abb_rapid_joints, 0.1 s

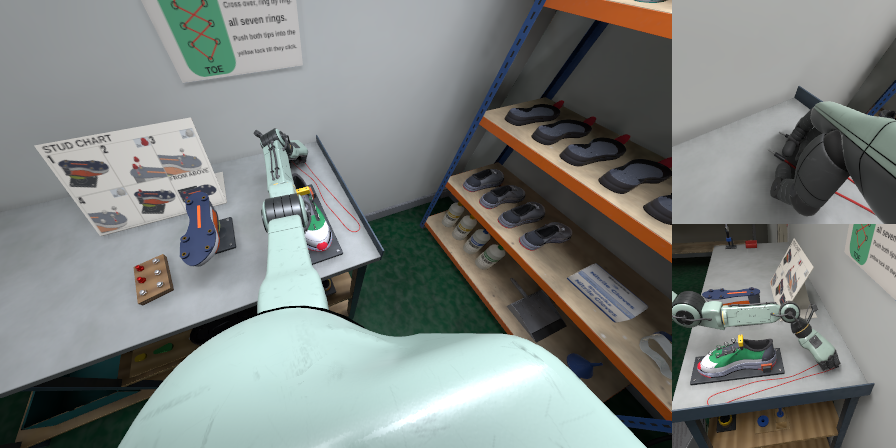R joints 14 60 33 -24 -58 69, 905 -255 -1, 32 12 -94, 34 -94 0, 3, tips 22 40 129, 24 72 131, 8 52 90, -14 48 80. Torso joints 542. Base. Camera 93 -35 652, 51 -28 -81, -48 -88 0
MoveAbsJ [14.0,60.0,33.1,-24.0,-58.5,69.2], vmax, fine, tool0;
g_MoveTo 2.9;
Set_thumb [21.8,40.3,129.2];
Set_index [24.4,72.2,130.5];
Set_middle [7.9,52.3,89.8];
Set_ring [-13.5,48.3,79.6];
Set_torso [541.6];
Set_base [0.0,0.0,0.0];

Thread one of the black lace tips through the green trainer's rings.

MoveAbsJ [14.0,60.1,32.6,-24.1,-58.1,69.4], vmax, fine, tool0;
g_MoveTo 3.0;
Set_thumb [21.8,40.2,130.2];
Set_index [24.4,71.2,130.5];
Set_middle [7.9,52.4,89.4];
Set_ring [-13.5,48.3,80.0];
